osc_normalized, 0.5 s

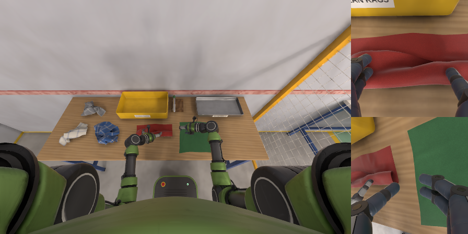R 475 -64 91, 25 41 -88, -9 -89 -44, 30, tips 0 -24 146, 12 23 146, -12 23 146. L 481 182 43, 65 0 -76, -8 -99 -6, 118, tips 0 68 146, 12 -67 147, -12 -67 147. Base. Head 0 58. Camera 100 0 882, 53 0 -85, 0 -100 0

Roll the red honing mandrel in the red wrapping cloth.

[0.000, 0.000, 0.000, 0.000, 0.000, 0.000, 0.51, 0.000, 0.000, 0.000, 0.000, 0.000, 0.000, 0.000, 0.000, 0.000, 0.052, -0.001, -0.003, 0.000, 0.000, 0.000, -0.86, 0.000, 0.002, -0.007, 0.000, 0.000, 0.000, 0.000, 0.000, 0.000, 0.000, 0.000, 0.000, 0.000, 0.000]
